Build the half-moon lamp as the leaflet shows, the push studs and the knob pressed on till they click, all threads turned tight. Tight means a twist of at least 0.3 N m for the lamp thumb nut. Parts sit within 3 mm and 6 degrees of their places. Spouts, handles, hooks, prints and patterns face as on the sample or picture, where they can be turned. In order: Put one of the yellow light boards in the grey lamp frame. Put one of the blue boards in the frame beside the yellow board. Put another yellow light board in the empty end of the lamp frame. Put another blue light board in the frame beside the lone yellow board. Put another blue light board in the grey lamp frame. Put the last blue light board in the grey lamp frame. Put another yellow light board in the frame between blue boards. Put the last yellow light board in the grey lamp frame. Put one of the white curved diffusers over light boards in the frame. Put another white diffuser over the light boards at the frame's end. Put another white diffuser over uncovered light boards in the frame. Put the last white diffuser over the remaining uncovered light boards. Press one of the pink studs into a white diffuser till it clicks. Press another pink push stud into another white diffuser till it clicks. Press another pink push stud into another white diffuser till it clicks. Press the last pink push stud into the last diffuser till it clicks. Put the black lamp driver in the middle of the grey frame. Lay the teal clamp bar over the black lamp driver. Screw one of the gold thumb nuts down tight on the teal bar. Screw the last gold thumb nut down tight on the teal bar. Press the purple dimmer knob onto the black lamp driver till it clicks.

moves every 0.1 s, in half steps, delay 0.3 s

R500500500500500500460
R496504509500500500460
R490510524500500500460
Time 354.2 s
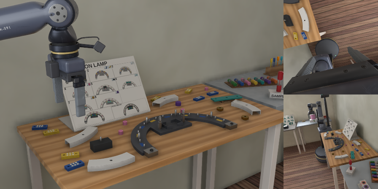C519 R455583452500600500559500419110e371532450

R482518547500502500460
R473528568500502500460
R467534584500502500464
R464536589502504499500
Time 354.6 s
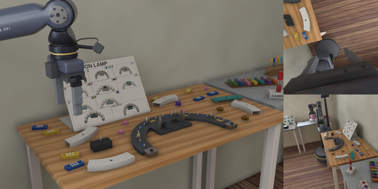C519 R453585458500600500559500419079e369532450

R463536593502504499500
R464538595500504500500
R463538593
R463538593502504499500
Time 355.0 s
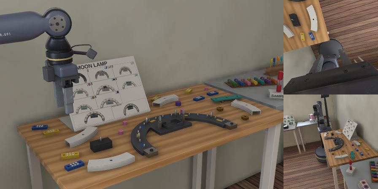C519 R445593477500600500557500418044e366532449

R464538595
R465538592502504501500
R465538592
R465538592502504499500
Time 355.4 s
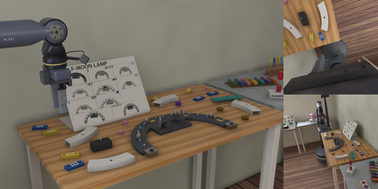C519 R437601498501600500555499416043e368532450

R464540595
R463538593502502501500
R465538592502504501500
R465538592
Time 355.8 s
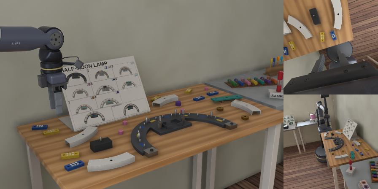C519 R429610518501600500552499415043e374533456

R465538592500504500500
R465538592
R465538592502504499500
R466538594
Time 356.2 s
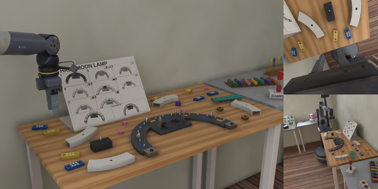C519 R420618538500600499550499413043e380535469

R467540590502502501500
R467544590502504501500
R469550583
R471556570502504499500
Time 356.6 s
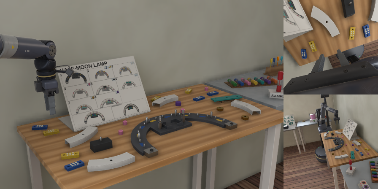C519 R412627559500600500548499412043e383541485

R480554549
R490544525
R498526509
hold
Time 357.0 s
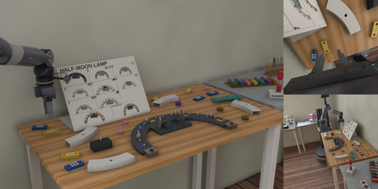C519 R406639575500600500545499411043e384549500

hold
hold
hold
hold
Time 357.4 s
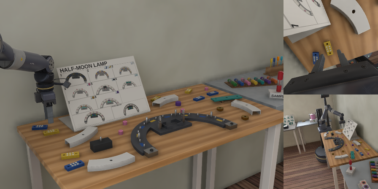C519 R406643576500600500545500411043e384550502

R501496496
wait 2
R499500498
R499510504500502500500
R500522508
R500546506500504500500
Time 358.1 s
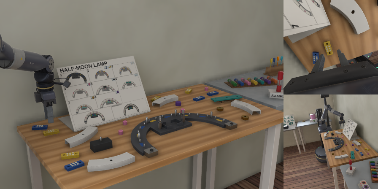C519 R406643576500600500545500411043e384550501

R500564500
R499558498501504502500
R499538498
R499516498500500500500
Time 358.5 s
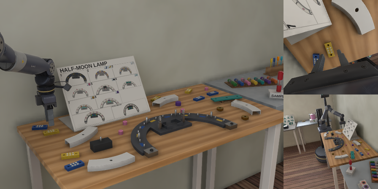C519 R406650578500600500543500410043e385554506

hold
R499498498
R501498498500500500479
hold
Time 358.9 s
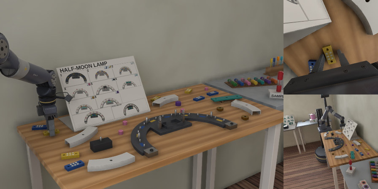C519 R406658578500600500542500409043e386555508

R499498498
hold
hold
hold
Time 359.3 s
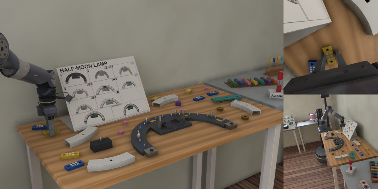C519 R406658578500600500542500409026e386555508

R499498498502500499497
hold
R499498498500500500500
hold
hold
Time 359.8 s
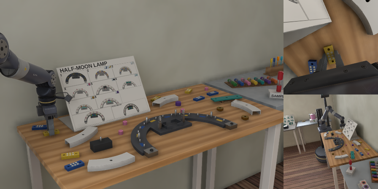C519 R406658578500600500542500409025e386555508

R501498498
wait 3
R499482498
R501464498500498500500
R514440496500488500500
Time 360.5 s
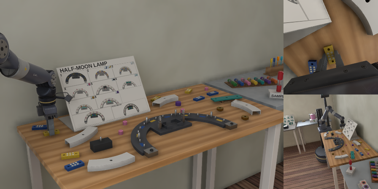C519 R406658578500600500542500409025e386555508

R531426493500478500500
R558432486500470500500
R582452482500468500500
R594472480500468500500
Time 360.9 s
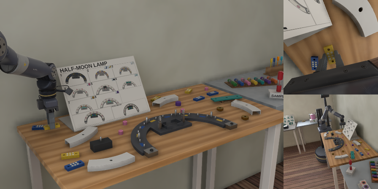C519 R409646577500600500550500414025e386552504

R600484481500466500500
R602494480500466500500
R602498478500468500500
R604498478500466500500
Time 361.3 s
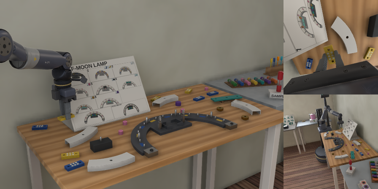C519 R429639574500600500570500429025e395553502

R602498478499466498500
R600500479499468498500
R602498480500468500500
R604498480500466500500
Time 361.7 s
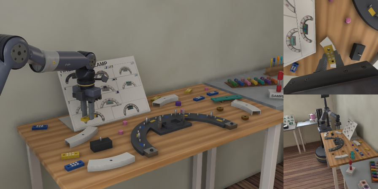C519 R452639570500600500586500449025e406559502

R602500480499466498500
R600504479501466498500
R600510479502466499500
R584526481500470500500
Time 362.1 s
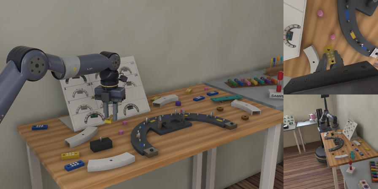C519 R474639566500600499596500472025e419569504

R569540485500474500500
R540542493499484498500
R512534497
R498518499
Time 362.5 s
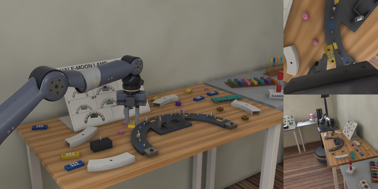C519 R494644562499600500600501496025e432587505

hold
hold
hold
R498502499504500501500
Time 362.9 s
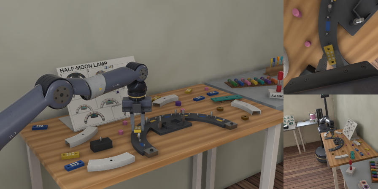C519 R495648562501600499600499498025e432589506

R498494499511500501500
R498484499517500502500
R500478500521500501500
R501484504523500500500
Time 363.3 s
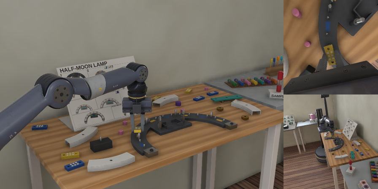C519 R495648562500600503600500498025e432587504

R502500506521500501500
R501512504
R500518500504500499500
R498512499
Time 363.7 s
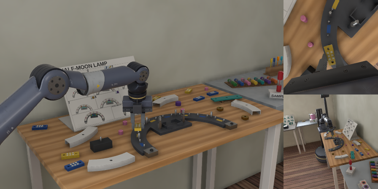C519 R496646563499598518600501499025e431579499

hold
hold
hold
hold
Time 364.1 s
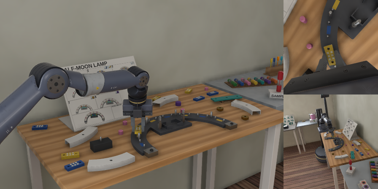C519 R496649564500598520600501499025e431579499

R499502498
R500504500
R500506500
R498508499
R497510497
R499510498
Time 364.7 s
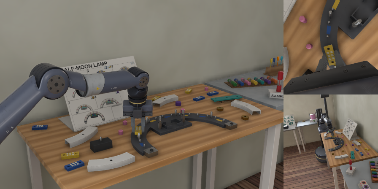C519 R496650564500598520600501499025e431579499

R499510498
R499510498
R499508496
R499508496
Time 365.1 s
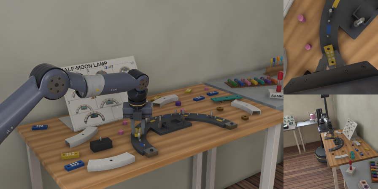C519 R496653564500598520600501499025e432580500

hold
hold
R499500498498500501500
R499498498498500501510
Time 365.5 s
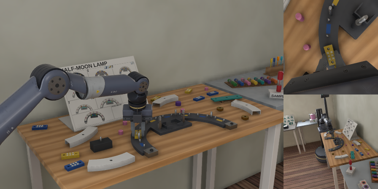C519 R496654564500598520600500499025e432580500

hold
hold
hold
hold
hold
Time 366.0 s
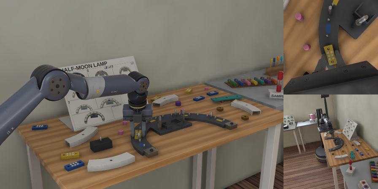C519 R496654564500598519600501499035e432580500

hold
hold
hold
R498498499
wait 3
R499482498
R495464497500504500509
R477448498498514499500
R452442501498526499500
R430452503496532501500
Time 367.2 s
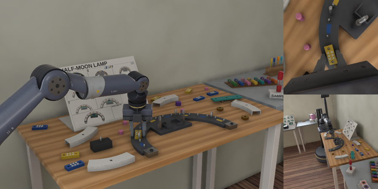C519 R495652564500598519600501498037e431579500

R413470501496534501500
R405486503496534501500
R401490502496534501500
R405496501495534504500
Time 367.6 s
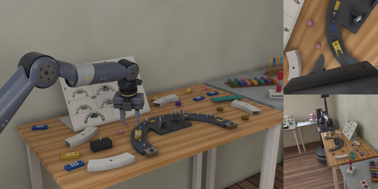C519 R484642564503599516598500479044e420565498

R405498503497536503500
R405498503497536503500
R403498502497534503500
R403498502497534503500
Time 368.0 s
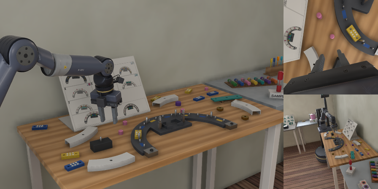C519 R463640565506599512589500453044e407554496

R404498504497536503500
R405498507497536505500
R406498513497536505500
R409498523497536505500
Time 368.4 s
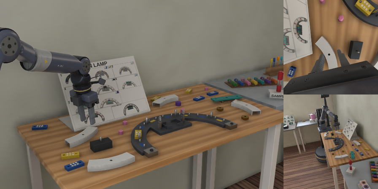C519 R441640566507599507573500431044e396549495

R409498531497536505500
R415498540499534504500
R420500549499534504500
R427502559499536504500
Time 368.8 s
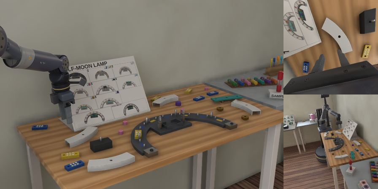C519 R421640570506600503551500414044e387548497

R434506564499536504500
R442520560500534506500
R454532550502530506500
R469536531501522504500
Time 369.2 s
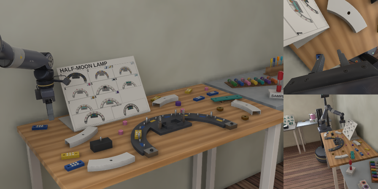C519 R403641582503600500527499404044e382553506

R485532512501514502500
R496518501
hold
hold
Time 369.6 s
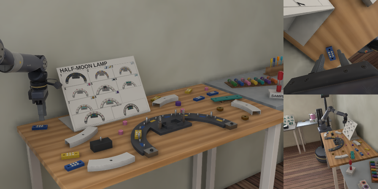C519 R394648591500600499507499400044e381559514

hold
hold
hold
R501498498
hold
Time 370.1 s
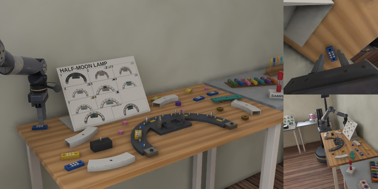C519 R394649591500600500506500400044e381560514

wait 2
R498502499
R493510498502496499500
R495524497502492499500
R498534499502492499500
R499532498
R499520498500498500500
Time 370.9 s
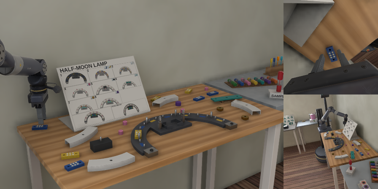C519 R393651591500600501508501400044e381560514

R501508498
hold
hold
R499498498500500500478
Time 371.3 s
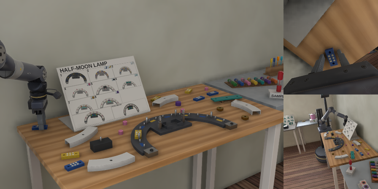C519 R393657591500600501511501401044e381562516

hold
hold
hold
hold
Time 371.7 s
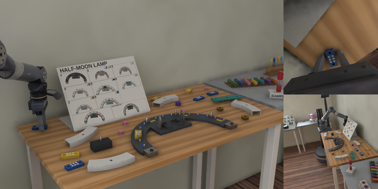C519 R393657591500600501511501401035e381562516

hold
R499480498500502500496
R501460496500504500500
R509434487502512499500
R522420475500522500500
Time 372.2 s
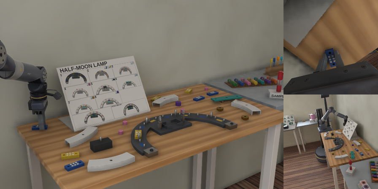C519 R393656591500600500510500401025e381561516

R543430453500528500500
R561454434500530500500
R573476424500530500500
R579490425500530500500
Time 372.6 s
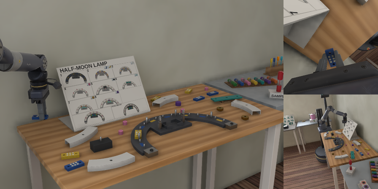C519 R399641586500600501496501400025e382554508

R585498431500532500500
R593498437498532501500
R595498447498530501500
R599498452499530498500
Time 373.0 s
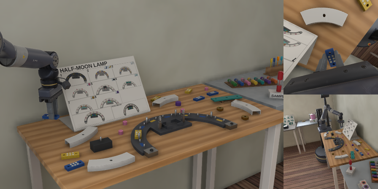C519 R416638570500600501472501404025e388548497

R602498457499532498500
R602498462500530500500
R606500463500532500500
R605500465499532498500
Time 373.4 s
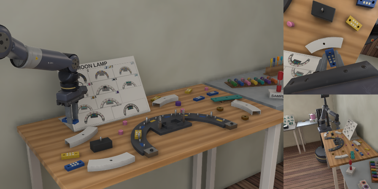C519 R438638560500600500450500413025e396548493

R605500465499532498500
R605498465500530500500
R605498465502530499500
R605498465501532498500
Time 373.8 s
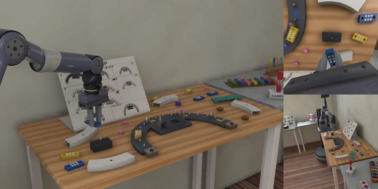C519 R461639553500600500431500428025e408553493

R603502466499532498500
R601508466500530500500
R593524468500528500500
R576536473499524498500
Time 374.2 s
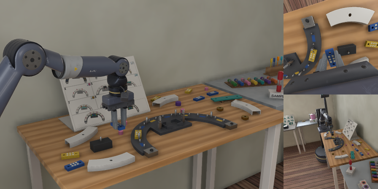C519 R484639546500600500416500446025e421562493

R541542485499516498500
R513536494
R500520500
hold
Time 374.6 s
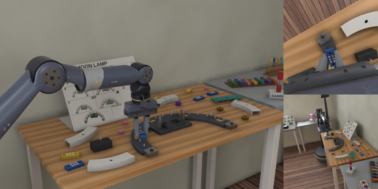C519 R501646541500600500408500462025e432574493

R498498499
hold
hold
R500502500502500499500
R498504501
